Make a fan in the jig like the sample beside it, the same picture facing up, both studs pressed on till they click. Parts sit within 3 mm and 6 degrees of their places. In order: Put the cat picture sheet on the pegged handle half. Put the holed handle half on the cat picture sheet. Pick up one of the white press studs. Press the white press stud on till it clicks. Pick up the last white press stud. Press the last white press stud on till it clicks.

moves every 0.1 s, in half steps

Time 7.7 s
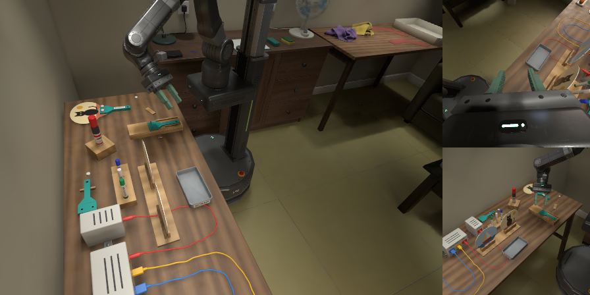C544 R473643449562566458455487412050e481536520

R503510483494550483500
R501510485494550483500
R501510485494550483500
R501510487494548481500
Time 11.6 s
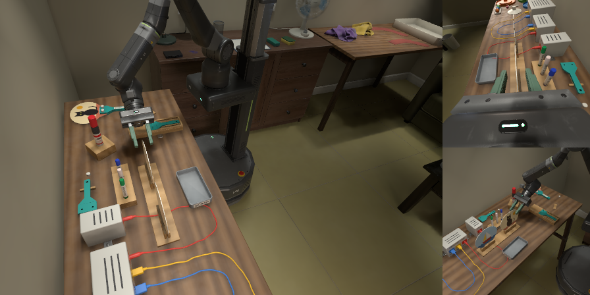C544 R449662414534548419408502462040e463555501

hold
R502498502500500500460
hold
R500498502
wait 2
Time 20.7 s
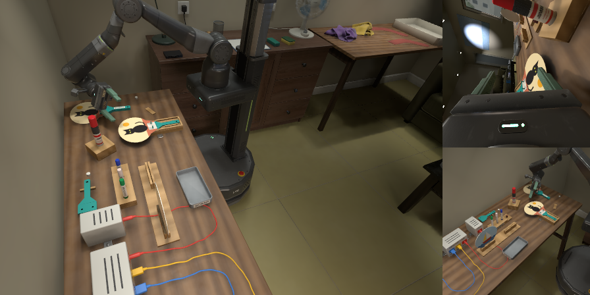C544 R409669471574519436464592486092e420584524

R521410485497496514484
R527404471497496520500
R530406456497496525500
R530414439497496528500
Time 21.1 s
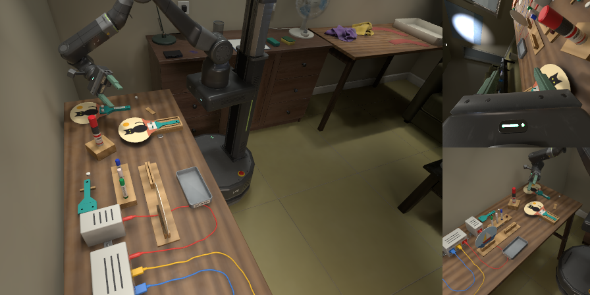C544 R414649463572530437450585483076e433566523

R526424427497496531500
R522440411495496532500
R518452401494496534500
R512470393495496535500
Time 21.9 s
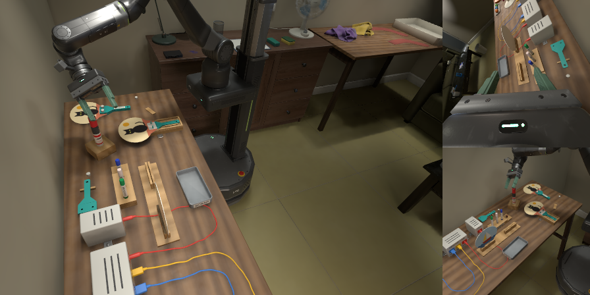C544 R419637417553559439416547473076e453557506

R492538390494496534500
R487550395495496532500
R484560401495496532500
R480572411496498530500
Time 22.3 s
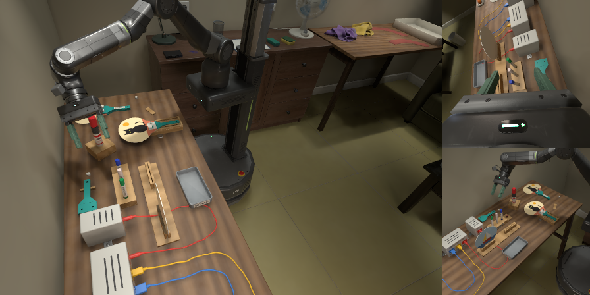C544 R416649394540569439408525469076e455568492

R477582419496498527500
R474592430496498527500
R472596443496498524500
R473588459497498520500
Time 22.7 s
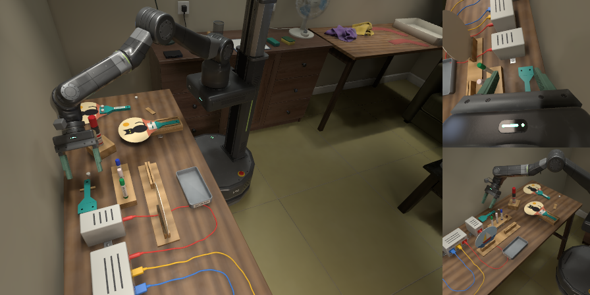C544 R411668379528573438406507466076e454585480

R476576473498498516500
R483554486499500510500
R490532496499500507500
R494512500
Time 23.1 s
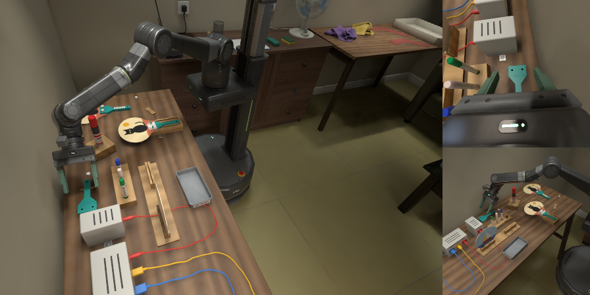C544 R408678375523574437406500465076e452595476

hold
hold
hold
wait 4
R501504501
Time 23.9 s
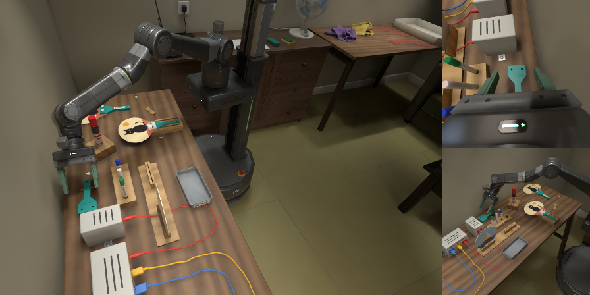C544 R407679375523574437406500465076e452596475

R503512497
R506524489
R507534485
R507542485499502499500
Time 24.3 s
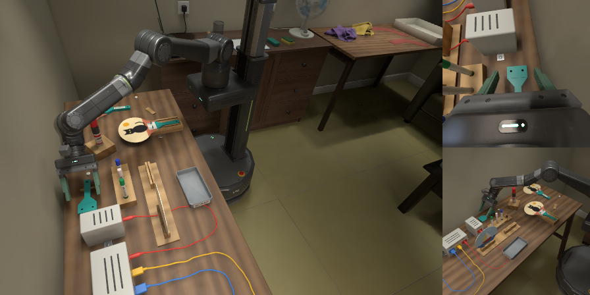C544 R409686373523574437406500465076e452601473

R504540487
R503534494
R503524500
R501514501
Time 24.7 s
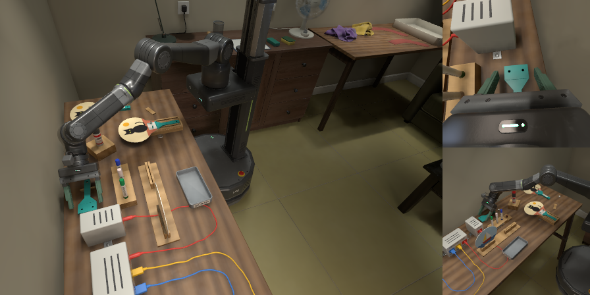C544 R409693371523574437406500466076e452607471

R501506501
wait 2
R500498503
hold
R500498503500500500460
R500498503500500500460
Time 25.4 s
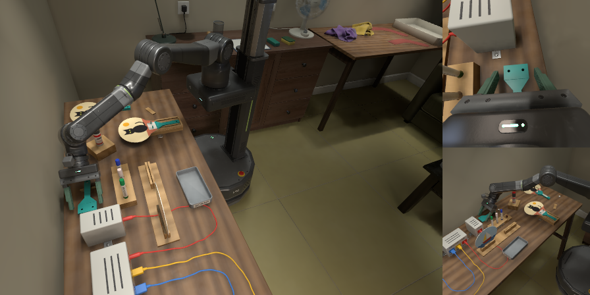C544 R409694371523574437406500466076e452608471

R500498503500500500460
hold
R503496503500500500460
R503496503500500500490
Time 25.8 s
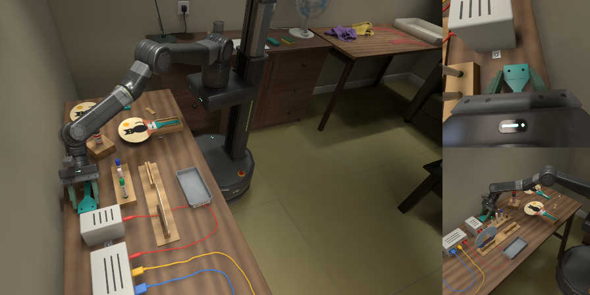C544 R409693371523574437406500466055e452608471

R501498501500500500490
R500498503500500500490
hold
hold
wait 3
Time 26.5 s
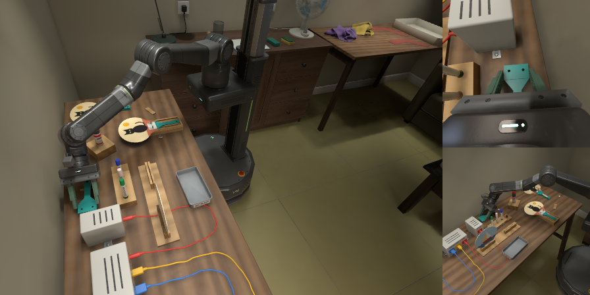C544 R409694371523574437406501466055e452608471

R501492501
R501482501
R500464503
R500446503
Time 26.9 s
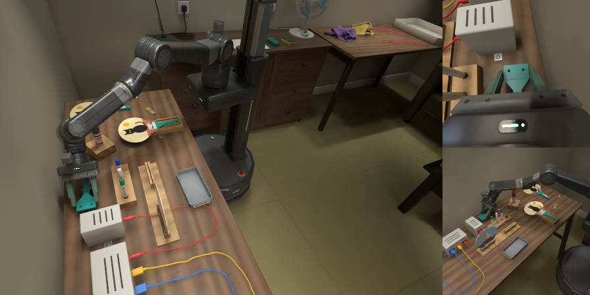C544 R409688371523574437406501466056e452606472

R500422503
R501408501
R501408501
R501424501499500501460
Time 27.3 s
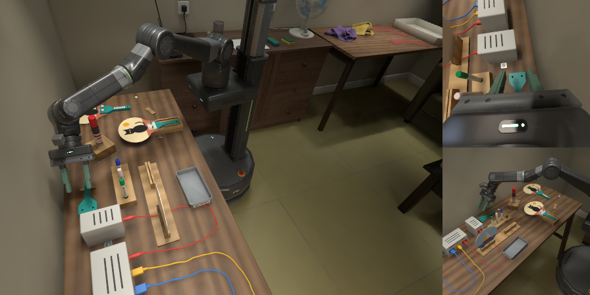C544 R409670371523574437406500466045e454596474

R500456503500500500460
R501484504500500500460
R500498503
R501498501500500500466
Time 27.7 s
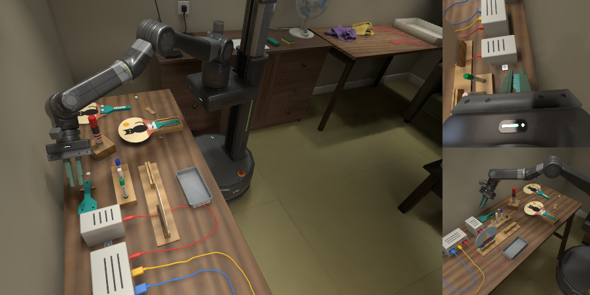C544 R409667371523574437406500466002e455593475

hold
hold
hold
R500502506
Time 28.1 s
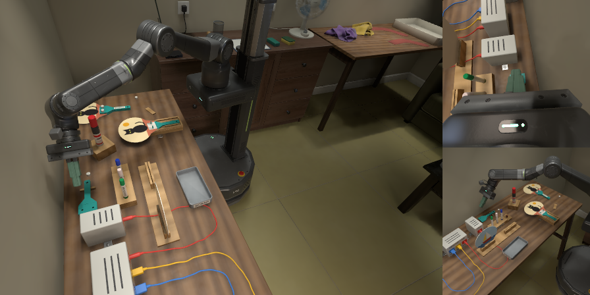C544 R409667371523574437406500466000e455593475

R499510510500500500540
R497522514500500500540
R496532516500500500540
R494538517499500501540
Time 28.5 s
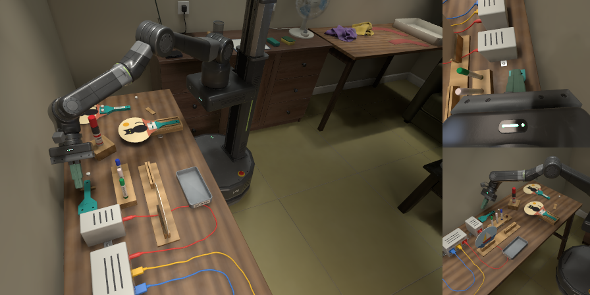C544 R408673373523574437406500466001e454594475

R496536518499500501540
R497526514500500500540
R499514510500498500540
R500506506500498500523
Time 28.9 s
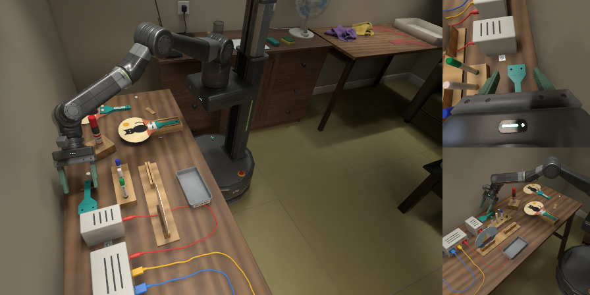C544 R407678375523574437406500466076e452595476

R500500503500500500500
R501498501
hold
hold
R503504500
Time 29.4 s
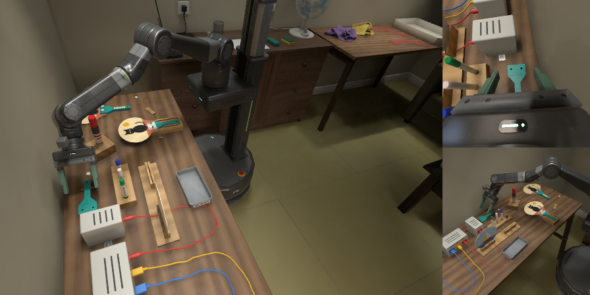C544 R407679375523574437406500466076e452596475

R504512496
R507526487
R509534483
R509542483
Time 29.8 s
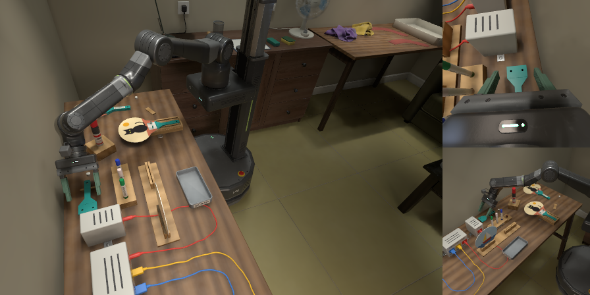C544 R409686372523574437406500466076e453601473

R507540487500498500500
R504534493
R503524497
R501514501
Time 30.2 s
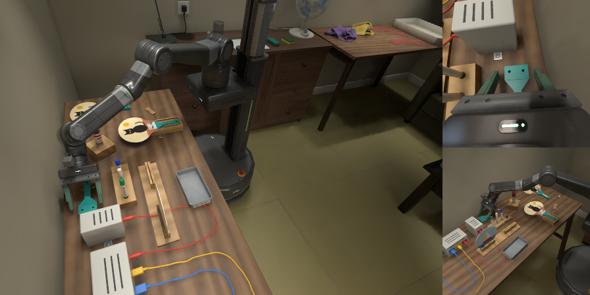C544 R410693370524575438406500465076e452608471

R501508501
hold
hold
hold
R500496503500500500460
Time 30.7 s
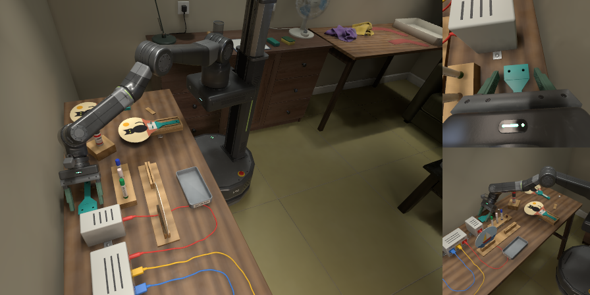C544 R410694370524575438406500465076e452609471

R500498503500500500460
R501498504500500500460
R503498503500500500460
R501496501499500501490
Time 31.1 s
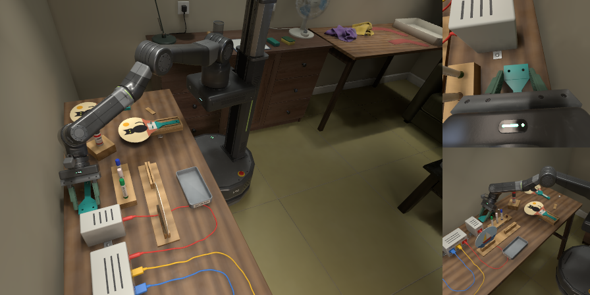C544 R410694370524575438406500465055e452609471

R500496503499500501490
R500496503499500499490
hold
hold
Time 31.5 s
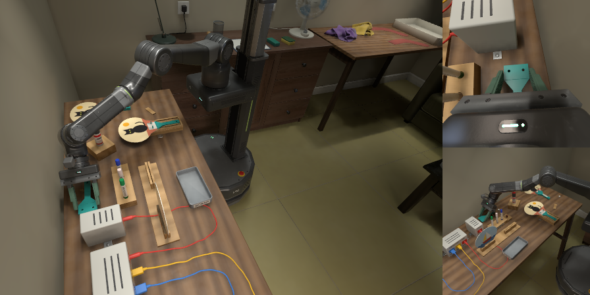C544 R410694370524574437406500465055e452609471

hold
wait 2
R500492503
R501482501
R501464501
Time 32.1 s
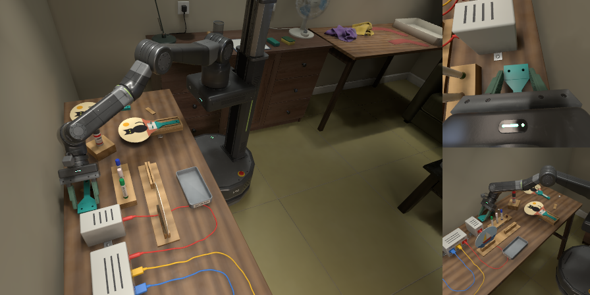C544 R410691370524574437406500465055e452608471

R501446504
R501424504
R500408503
R501410501
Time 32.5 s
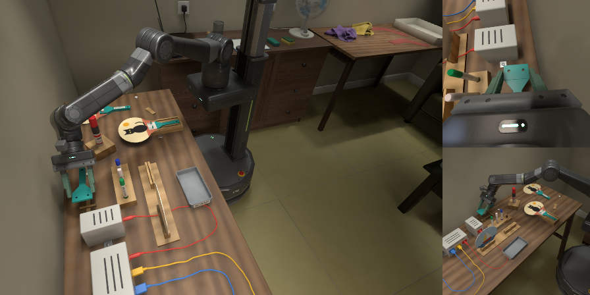C544 R410674370524574437406500465055e454599473

R501422501
R501444501
R500466503
R500484503
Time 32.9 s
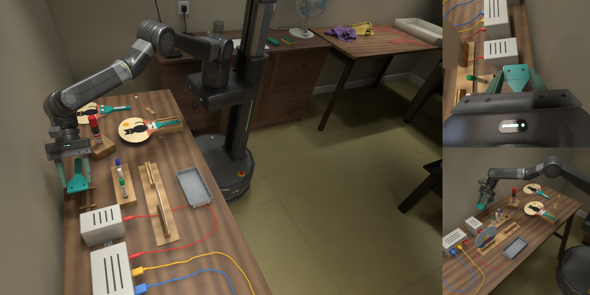C544 R410664370524574437406500465055e455593475

hold
hold
hold
R504488501497502500500
R510476499494506500500
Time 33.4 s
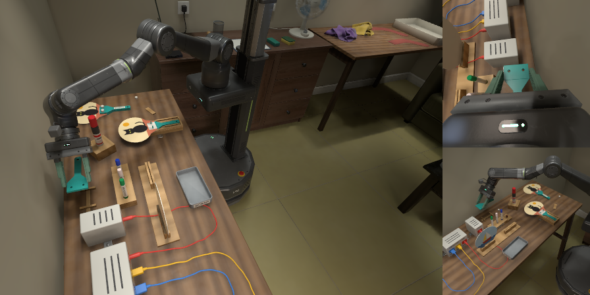C544 R410663370524574437406500465055e455592475

R520458497490510499500
R528444497487514496500
R534434500483518494500
R541430505479522493500
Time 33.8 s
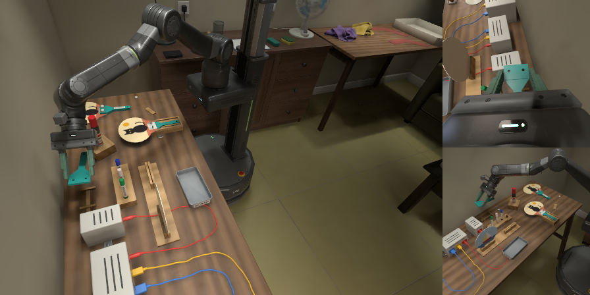C544 R416653369518567428403500475055e461579479

R542434512479524493500
R541442522482526490500
R538456530485528490500
R534466537487530490500
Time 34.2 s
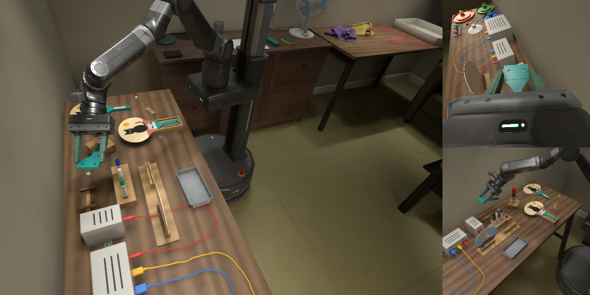C544 R424641373506554416400504495055e469562488

R532476544490530490500
R531486551492530489500
R526496561494530489500
R523506567499532490500
